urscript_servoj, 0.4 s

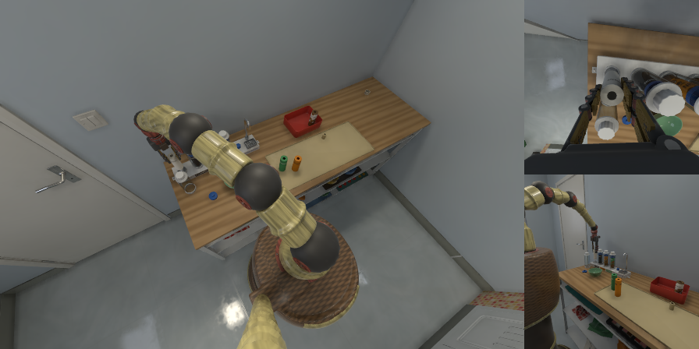R joints -23 58 16 49 0 56 -166, 764 306 182, 0 0 -100, 15 -99 0, 39. Torso joints 402. Base. Camera 40 165 1054, 41 -23 -88, -48 -88 1
servoj([-0.3949, 1.0086, 0.2737, 0.8638, -0.0014, 0.9834, -2.9000])
rq_move(179)
set_torso([0.402])
set_base([0.000, 0.000, 0.0000])

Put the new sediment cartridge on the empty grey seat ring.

servoj([-0.3955, 1.0574, 0.2816, 0.8407, -0.0014, 0.9481, -2.8992])
rq_move(254)
set_base([0.000, 0.000, 0.0002])
